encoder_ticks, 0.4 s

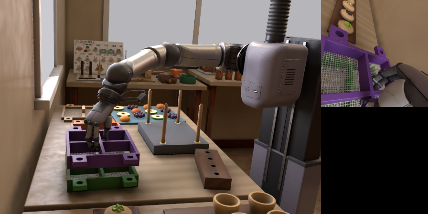R joints 92 14 78 54 -86 -44 8, 665 27 87, 0 0 -100, 83 56 0, 18, tips 13 23 104, 20 54 106, 5 55 105, -8 36 47. Torso joints 791. Base. Camera 933 831 420, -47 -85 -25, -88 47 7
3090,2205,2930,2662,1069,1543,2134,18,13,23,104,20,54,106,5,55,105,-8,36,47,791,0,0,2048

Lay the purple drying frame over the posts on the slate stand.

3095,2214,2928,2678,1064,1545,2143,3,14,33,101,20,50,104,4,50,103,-8,37,47,791,-12,-9,2014
